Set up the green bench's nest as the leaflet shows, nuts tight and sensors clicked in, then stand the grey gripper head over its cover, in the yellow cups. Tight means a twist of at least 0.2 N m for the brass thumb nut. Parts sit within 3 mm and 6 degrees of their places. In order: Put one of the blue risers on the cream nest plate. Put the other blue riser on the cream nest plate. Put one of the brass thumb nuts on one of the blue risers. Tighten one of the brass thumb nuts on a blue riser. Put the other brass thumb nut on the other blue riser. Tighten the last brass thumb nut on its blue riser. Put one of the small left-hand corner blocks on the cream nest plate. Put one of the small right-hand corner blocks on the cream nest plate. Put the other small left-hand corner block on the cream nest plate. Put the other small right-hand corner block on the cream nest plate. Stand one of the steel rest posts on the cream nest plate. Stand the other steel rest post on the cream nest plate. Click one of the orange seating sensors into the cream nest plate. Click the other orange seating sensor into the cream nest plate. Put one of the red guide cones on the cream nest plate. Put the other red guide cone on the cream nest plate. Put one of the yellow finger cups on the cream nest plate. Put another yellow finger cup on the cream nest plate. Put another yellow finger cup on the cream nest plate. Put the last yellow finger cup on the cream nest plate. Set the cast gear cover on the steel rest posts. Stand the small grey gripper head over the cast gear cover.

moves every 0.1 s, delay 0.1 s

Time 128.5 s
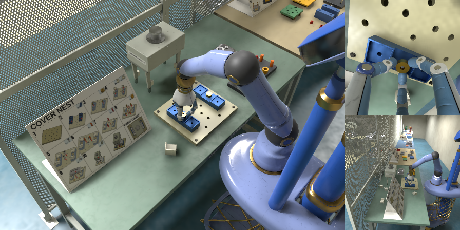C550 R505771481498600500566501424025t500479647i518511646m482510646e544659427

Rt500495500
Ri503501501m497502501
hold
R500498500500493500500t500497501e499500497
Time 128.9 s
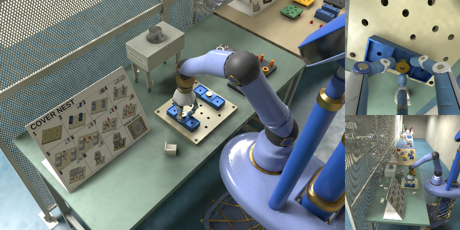C550 R505771481498600500566501425034t500476646i522513646m478512646e544659427

R500494500500481500500
R500493500500466500500e507496503
R500494501500453500500t500500501
R500495500500445501500t500501500
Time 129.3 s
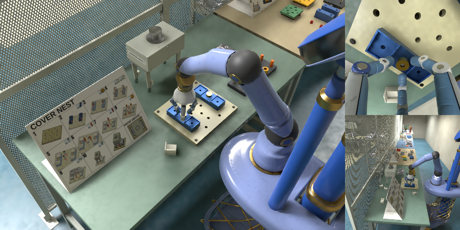C550 R506769481498600500583501444036t500474647i522513647m478513647e545658427

R500497501500443501500
R500499501500443501500
R499500501500443500500
R500499500500443500500
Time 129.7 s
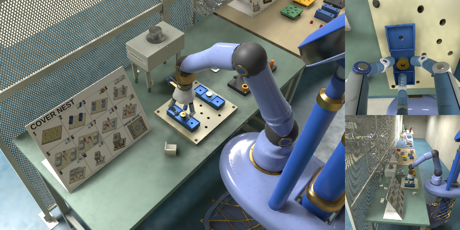C550 R505768481499600499595502531035t500475647i522513647m478513647e549656433

R500499500499442500500
R500500500499443501500
R499500500499443501500
R500500500500442501500
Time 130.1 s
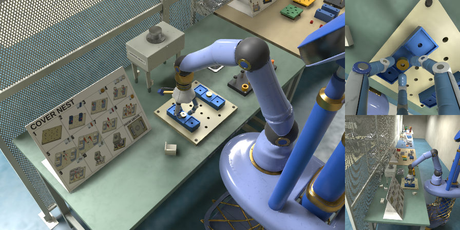C550 R505768481501600498550501586035t500475647i522513647m478513647e552655437

R500499500500443500500
R500500500500443500500
R500500500500442500500
R500500499500442500500
